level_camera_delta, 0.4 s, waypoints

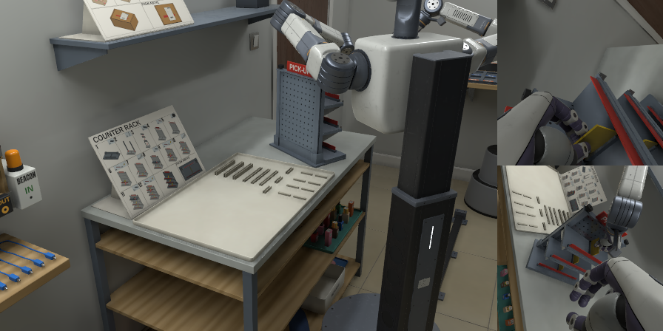R 603 380 1938, -6 98 19, -97 -1 -22, 13, tips 15 32 124, 23 61 125, 6 61 125, -10 40 66, -22 39 59. L 255 498 1957, -32 94 -10, 56 10 -82, 0, tips 14 -40 124, 23 -52 126, 6 -54 125, -10 -43 56, -21 -39 53. Base. Camera 791, -1 40 92, 100 2 0

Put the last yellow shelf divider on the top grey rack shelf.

R500500500500500500501t500500500i500500500m500500500r500500499l500500500 L498503499503500495500t503482492i498510496m500507497r500501500l501500500 B500500500
